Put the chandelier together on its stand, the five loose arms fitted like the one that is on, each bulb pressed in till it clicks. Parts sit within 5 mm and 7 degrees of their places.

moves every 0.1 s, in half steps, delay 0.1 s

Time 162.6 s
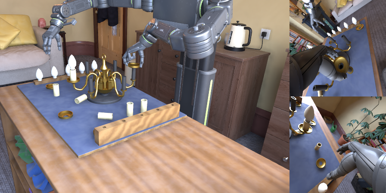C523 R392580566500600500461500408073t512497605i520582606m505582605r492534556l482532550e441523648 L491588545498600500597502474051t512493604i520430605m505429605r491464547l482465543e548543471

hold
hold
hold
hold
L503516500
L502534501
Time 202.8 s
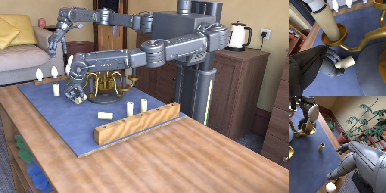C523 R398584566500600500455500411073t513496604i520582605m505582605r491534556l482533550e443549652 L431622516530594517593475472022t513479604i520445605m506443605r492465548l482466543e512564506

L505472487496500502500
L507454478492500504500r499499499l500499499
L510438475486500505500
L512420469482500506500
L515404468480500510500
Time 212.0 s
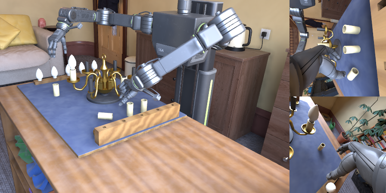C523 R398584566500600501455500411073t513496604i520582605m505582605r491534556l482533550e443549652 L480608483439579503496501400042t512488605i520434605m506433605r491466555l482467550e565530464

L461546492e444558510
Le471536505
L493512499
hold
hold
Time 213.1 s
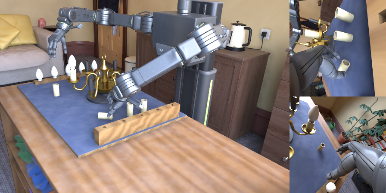C523 R398584566500600500455500411073t513496604i520582605m505582605r491534556l482533550e443549652 L471618480448585505492501400041t512487605i520434605m506434605r491466555l482467550e552542466

L489524501t500495500i500505500m500505500e490536503
Lt500496500i500505500m500505500e494524501
L502504501t500496500i500505500m500505500
Lt500496500i500505500m500505500
Lt500495500i500505500m500505500
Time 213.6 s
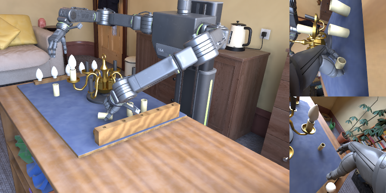C523 R398584566500600500455500411073t513496604i520582605m505582605r491534556l482533550e443549652 L468623481448585505492501400026t513480605i520442605m506442605r491466555l482467550e550548466

Lt500500499i500506500m499500500
L501500498498500499500i500507500
Lt500494499i500503499m500503499
Lt501489498i499504498m500506498r500500498l500500499
Lt501485497i499506498m500507498l500500498
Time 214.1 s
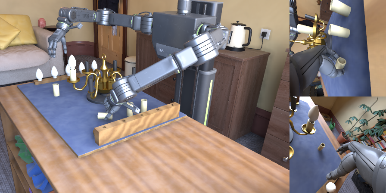C523 R398584566500600500455500411073t513496604i520582605m505582605r491534556l482533550e443549652 L468623481448585505492501400023t512480604i520445606m505444605r491466555l482467550e550548466

L503496500i499507498r500500497
L502480501l501500498
L502458504501498498500t501489498i499506498r500500498l501500498
L502440520509494492500t501491498i499504498m500505498r500500498
L502428537516488482500r500500498l500500498
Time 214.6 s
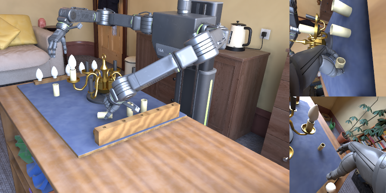C523 R398584566500600500455500411073t513496604i520582605m505582605r491534556l482533550e443549652 L468620481449586505492501400021t513478605i520446606m505444605r492467552l483467547e550547466

L500428551525482474500i500504499r500500498
L499432560529478469500r500500498l500500498
L499436563532476469500
L499438566533476468500
L502440565533476468500r500499499l500499499
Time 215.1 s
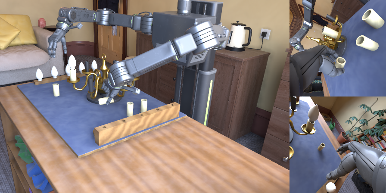C523 R398584566500600500455500411073t513496604i520582605m505582605r491534556l482533550e443549652 L468607490462591513505516401021t513478605i520445605m505444605r492467549l482467544e550539467

L499440566533476468500t500490498
L502442565533476468500t500489497i499505499m500506498r500499499
L502442565532476466500t501487497r500499499l500499499
L506444563532476466500i499506499m499507498
L509446563530476465500r500499499e494470511
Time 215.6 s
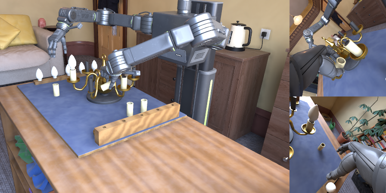C523 R398584566500600500455500411073t513496604i520582605m505582605r491534556l482533550e443549652 L468596504479594529527534410021t513478605i520445605m506444605r492466548l482466543e549533469

L513452561528476464500i499506498e497468510
L517456562527476463500r499499499e499466512
L523460559525478461500
L527462557524478460500
L532466556524478460500
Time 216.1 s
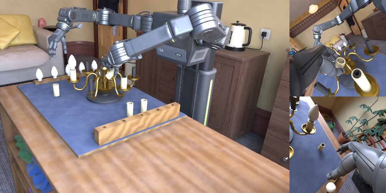C523 R398584566500600500455500411073t513496604i520582605m505582605r491534556l482533550e443549652 L471586517497590544550540423020t513478605i520446605m505445605r491464547l482465543e549526471

L535470556522478459500
L539474554521480458500
L542476553520480455500
L545480553520480455500e514484501
L545480553519480456500e516486500
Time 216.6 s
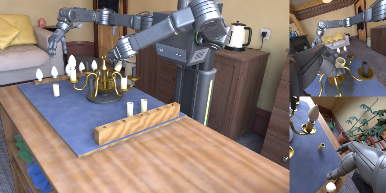C523 R398584566500600500455500411073t513496604i520582605m505582605r491534556l482533550e443549652 L478580528514580558571533438020t513478605i520446605m505445605r491464547l482465543e551520473

L546482551519482456500
L546482551519482456500
L547488550519482456500
L544498547516482460500
L534516537513486467500t499489497i499504499m500506498
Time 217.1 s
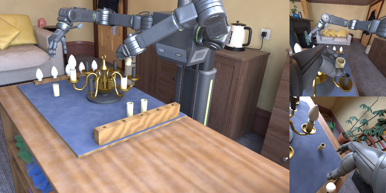C523 R398584566500600500455500411073t513496604i520582605m505582605r491534556l482533550e443549652 L487576539527566570586516452020t513478605i520446605m505445605r491464547l482465543e554516473

L524530524510490477500t499490497m500505498
L515528514
L508516506502498494500t500490498r500499500
hold
hold
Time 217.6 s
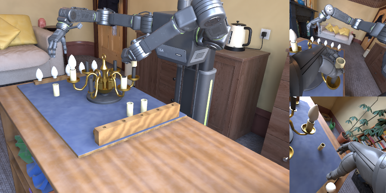C523 R398584566500600500455500411073t513496604i520582605m505582605r491534556l482533550e443549652 L491580544532556576591505459021t512479604i520446605m505444605r491464547l482465543e553517473

hold
L504500501496500502500
L504502501491500505500
L506502502488500506500
L505502504487500507500
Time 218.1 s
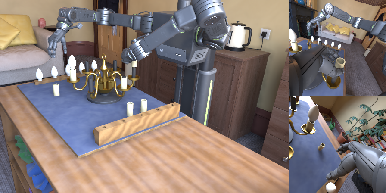C523 R398584566500600500455500411073t513496604i520582605m505582605r491534556l482533550e443549652 L491581544531558575591504459021t512479605i520446605m505444605r491464547l482465543e553517473

L505506504
L504510501
L503514500
L503514500
hold
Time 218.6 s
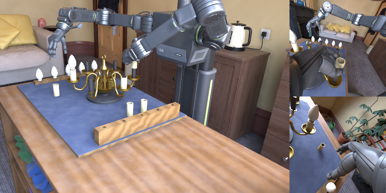C523 R398584566500600500455500411073t513496604i520582605m505582605r491534556l482533550e443549652 L491583545530563572591504458021t512479605i520446605m505444605r491464547l482465543e553516474

hold
hold
hold
L503516500
L501532498
L501550498498500499500
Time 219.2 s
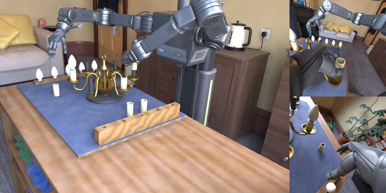C523 R398584566500600500455500411073t513496604i520582605m505582605r491534556l482533550e443549652 L491584545530563572591504458021t512479605i520446605m505444605r491464547l482465543e552517474

L501558498
L502554501
L502544501t501493499i500502500m500504499
L503528500t500497500i500501500m500501500
Lt500501500i500499500m500499500
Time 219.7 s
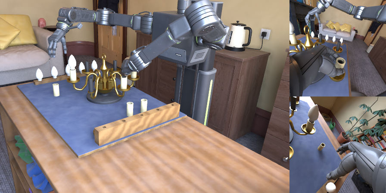C523 R398584566500600500455500411073t513496604i520582605m505582605r491534556l482533550e443549652 L491594545531563572591503458021t512479605i520445605m505444605r491464547l482465543e549524472

L503506500t500501500m500499500
Lt500502500i500498500m500498500
Lt500502500i500497500m500498500
Lt500505500i500494500m500495500r500501501l500500501
Li500493500m500494500
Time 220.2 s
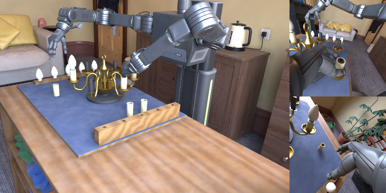C523 R398584566500600500455500411073t513496604i520582605m505582605r491534556l482533550e443549652 L491596545530563571591504458027t512482605i520442606m505442606r491464547l482465543e548526472

Lr500502505l501502504
Lr500501503l501503504
Lr500501503l501501504
R503496500 L501498498r500501504l500500503
R503488500e498490499 L501488498e499490502
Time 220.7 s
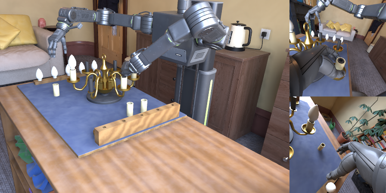C523 R398584566500600500455500411073t513496604i520582605m505582605r491534556l482533550e443549652 L491596545530563571591503458037t512485605i520436606m505436606r491466552l482467548e548526472

R503472500e498474499 L503472500r500500503e499474502
R503452500e498458499 L503454500l500500501e499456502
R504438501e498446499 L504438501e502442501
R504434501e498444499 L503436500e502438501
R503436500e498444499 L503438500e500440503
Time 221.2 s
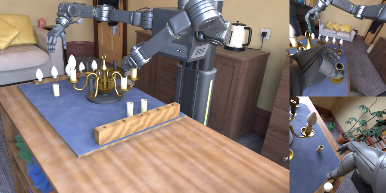C523 R398577566500600500455500411073t513496604i520582605m505582605r491534556l482533550e443543652 L491589544530563571591503458037t512486605i520436606m505436606r491466555l482467550e548520472

R503444500e498448499 L503446500e499448502
R503458500e498452499 L503458500e496458499
R503474500e500466500 Le494474498
hold
hold
